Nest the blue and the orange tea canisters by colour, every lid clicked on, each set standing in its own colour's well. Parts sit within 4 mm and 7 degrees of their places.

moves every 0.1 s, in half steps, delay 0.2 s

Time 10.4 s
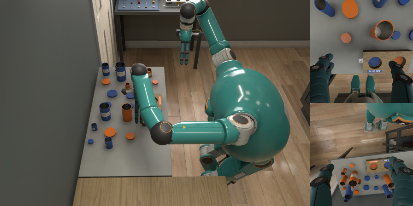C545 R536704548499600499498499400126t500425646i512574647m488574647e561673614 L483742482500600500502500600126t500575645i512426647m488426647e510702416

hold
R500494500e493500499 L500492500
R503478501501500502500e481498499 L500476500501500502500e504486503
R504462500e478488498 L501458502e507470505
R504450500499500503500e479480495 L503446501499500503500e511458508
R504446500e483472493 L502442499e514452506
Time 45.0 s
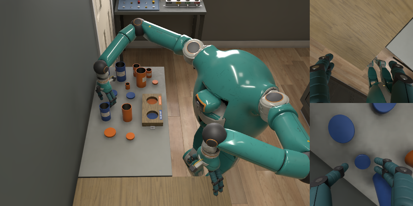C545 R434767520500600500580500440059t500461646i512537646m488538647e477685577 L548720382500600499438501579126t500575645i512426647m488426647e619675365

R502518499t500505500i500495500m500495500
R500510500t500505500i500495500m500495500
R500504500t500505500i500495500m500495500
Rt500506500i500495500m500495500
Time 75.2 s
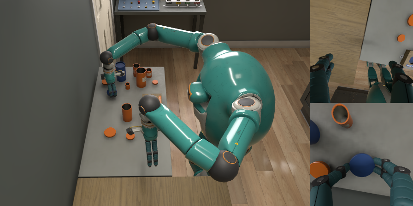C545 R438767544500600500532500405051t500466645i512535646m488534646e496698589 L498720411500600499480501598126t500575645i512426647m488426647e554675365

R511416551
R514424565502500499500
R516432576
R519446583
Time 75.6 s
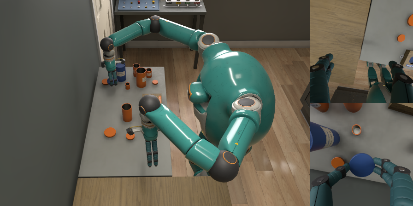C545 R439750551500600500532500405051t500466645i512535646m488534646e500688595 L498720411500600499480501598126t500575645i512426647m488426647e554675365

R519458585
R518478581e541478539
R516496568
R510510544
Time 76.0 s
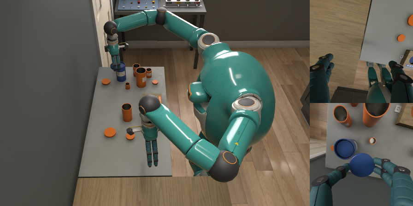C545 R443737569500600500532500405051t500466645i512535646m488534646e508682605 L498720411500600500480500598126t500575645i512426647m488426647e554675365

R505518522
R502514508
R501508502
R500504500
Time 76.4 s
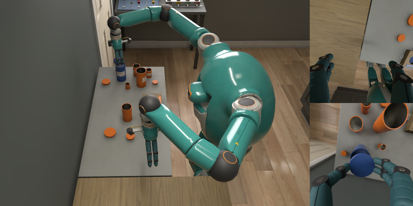C545 R446739579500600500532500405051t500466645i512535646m488534646e513681610 L498720411500600499480501598126t500575645i512426647m488426647e554675365

R500502500
hold
hold
R504508503
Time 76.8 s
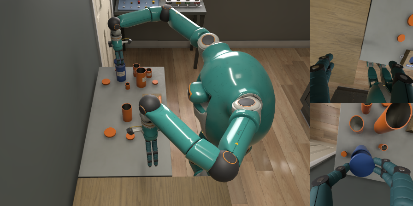C545 R446740579500600501532500405051t500466645i512535646m488534646e513681610 L498720411500600499480501598126t500575645i512426647m488426647e554675365

R507514505
R506516506
R504514503
R502516499
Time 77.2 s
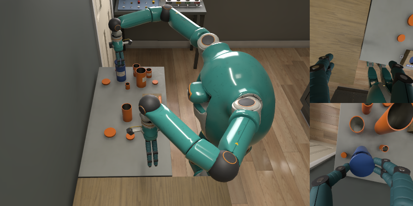C545 R447742580500600501532500405051t500466645i512535646m488534646e514682611 L498720411500600499480501598126t500575645i512426647m488426647e554675365

R500516500
R500516500
R500518500
R500522500
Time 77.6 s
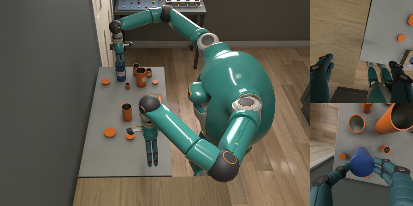C545 R447745580500600501532500405051t500466645i512535646m488534646e514683611 L498720411500600499480501598126t500575645i512426647m488426647e554675365

R500528500
hold
R501526502
hold
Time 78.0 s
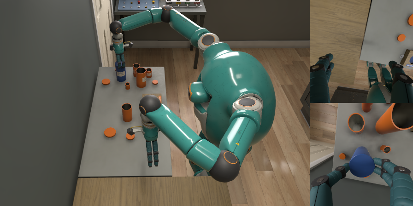C545 R447746580499600500532500405051t500466645i512534646m488533646e514683612 L499720411500600500480500598126t500575645i512426647m488426647e554675365

hold
R499508503t500534488i500473494m500474494
R500490500t500529491i500478495m500478495
R505466493t500525493i500481496m500481496
R512440480t500522495i500482497m500483497
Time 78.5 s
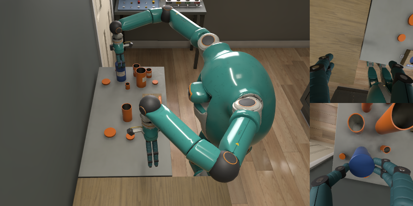C545 R447745580500600500532500405051t500466645i512534646m488533646e514683611 L499720410500600500480500598126t500575645i512426647m488426647e554676365

R527432454t500520496i500484497m500484497
R544444429t500519496i500485497m500485497
R549460417t500518496m500486497e499478494
R552470411t500517497i500486498m500487498
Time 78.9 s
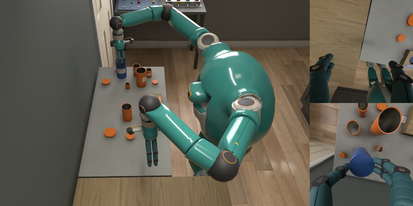C545 R451734573500600500532500405052t500465645i512535646m488534646e515679611 L498719411500600499480501598126t500575645i512426647m488426647e554675365

R554480410
R554486410t500516497i500487498
R555492409
R555494407
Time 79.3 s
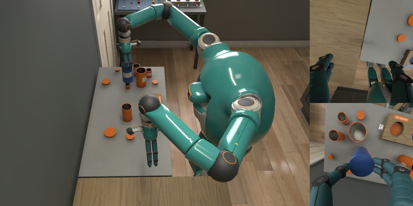C545 R461728556500600501532501405052t500465645i512535647m488534646e513676609 L498720411500600499480501598126t500575645i512426647m488426647e554675365

R555498407e466494462
R555502407m500488498e464492454
R555504407
R553506408
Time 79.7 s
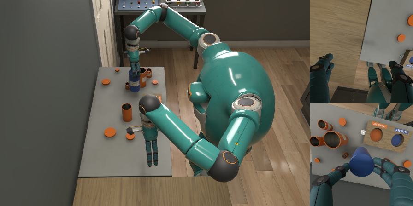C545 R474727536500600501532501405052t500465646i512535647m488534646e507676602 L498720411500600499480501598126t500575645i512426647m488426647e554676365

R554510410500502500500i500488498
R553512413
R548514420
R538514436
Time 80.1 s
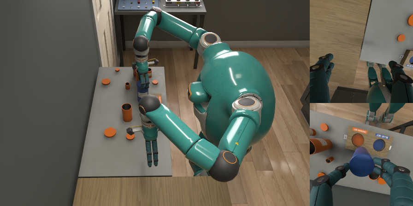C545 R486729516500600501532501405052t500465646i512535647m488534646e498676589 L498720411500600499480501598126t500575645i512426647m488426647e554675365

R525512457
R515512474
R509510486e496498488
R503506494
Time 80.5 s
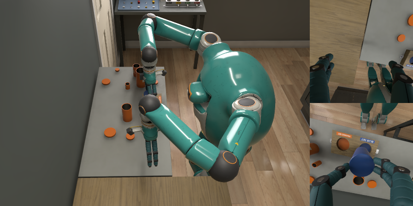C545 R494732501500600501531501405052t500465646i512535647m488534646e491678575 L498720411500600499480501598126t500575645i512426647m488426647e554675365

hold
R500500500
hold
hold
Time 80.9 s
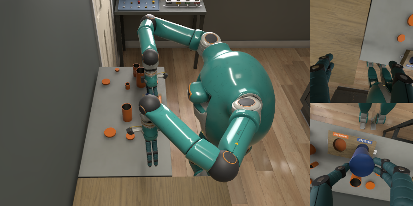C545 R495734499500600501531501405052t500465646i512535647m488534646e491678573 L498720411500600499480501598126t500575645i512426647m488426647e554675365

hold
R506506499497500499500
R512512498
R511514499499500498500
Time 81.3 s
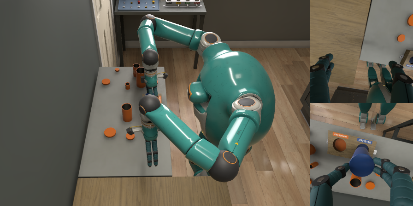C545 R496734499500600500531500405052t500465646i512535647m488534646e491678574 L498720411500600499480501598126t500575645i512426647m488426647e554675365

R506512499
R504512500499500498500
R503512501
R501516502
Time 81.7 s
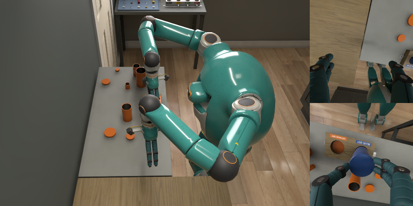C545 R498738499502600499531499405052t500465646i512535647m488534646e491680574 L498720411500600499480501598126t500575645i512426647m488426647e554675365

R500518500
R500514500
R500508500
R500506500
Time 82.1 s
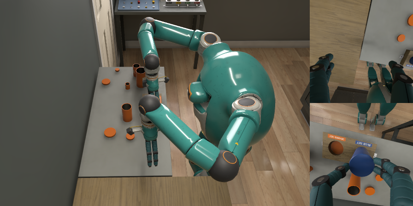C545 R498741499502600499531499405052t500465646i512535647m488534646e490682574 L498720411500600499480501598126t500575645i512426647m488426647e554675365

R502504499
hold
R500500500
hold
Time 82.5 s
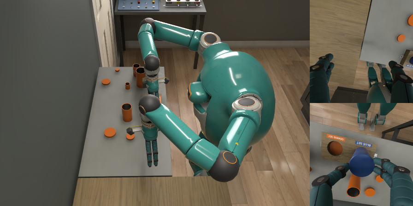C545 R498742499502600499531498405052t500465646i512535647m488534646e490683574 L498720411500600499480501598126t500575645i512426647m488426647e554675365

hold
R500502500t500508499i500494499m500494499
Rt500499500i500499500m500499500
Rt500498500i500502500m500502500
Rt500497500i500503500m500503500
Rt500497500i500504500m500504500
Rt500493500i500507500m500507500
hold
Rt500496500i500504500
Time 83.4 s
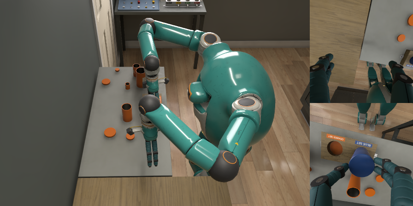C545 R498742499502600499531498405058t500462646i512537647m488537646e490683574 L498720411500600499480501598126t500575645i512426647m488426647e554675365

hold
hold
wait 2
R500480500t500508500i500492500m500491500
R497460504t500512500i500488500m500488500
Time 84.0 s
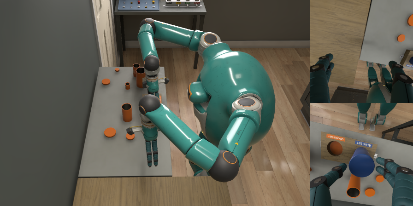C545 R498742499502600499531498405069t500456646i512543647m488543646e490683574 L498720411500600499480501598126t500575645i512426647m488426647e554675365

R482448521t500501500i500499500m500499500
R464448542t500505499i500496499m500496499
R446462561t500504500i500496500m500497500
R436482575t500506499i500495499
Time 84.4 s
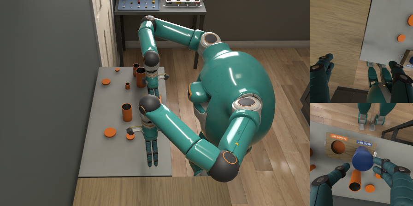C545 R496735501502600499531499405053t500464646i512535647m488535647e491679576 L498720411500600499480501598126t500575645i512426647m488426647e554675365

R434498583t500509498i500492499m500493499e533498566
R434506585t500501500i500498500m500498500e535498561
R437512586t500504500i500497500m500497500
R440514587t500497501i500501501m500501501
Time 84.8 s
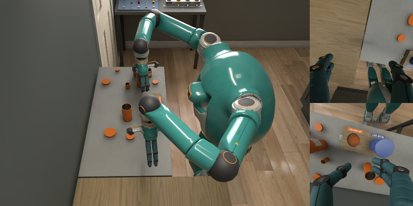C545 R483730516502600499531498405045t500469645i512531646m488532646e498677590 L498720411500600499480500598126t500575645i512426647m488426647e554675365

R441522589
R443524588
R445526588501500502500
R448528589
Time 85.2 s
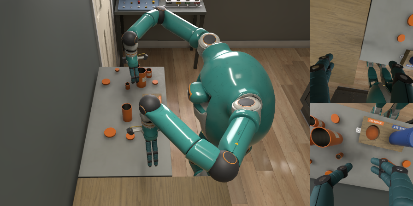C545 R469733536502600499531498405044t500469645i512530646m488530647e505679601 L498720411500600499480501598126t500575645i512426647m488426647e554675365

R451530590
R452532589e519504519
R453536591e515504515
R456538592
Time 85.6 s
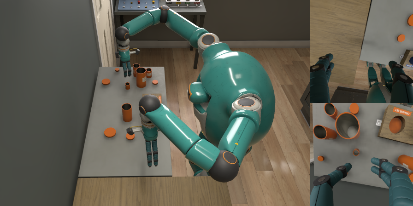C545 R458740555501600499532499405045t500468645i512531647m488531647e511682608 L498720411500600499480500598126t500575645i512426647m488426647e554675365

R460542590
R461542589
R464548590
R467552586
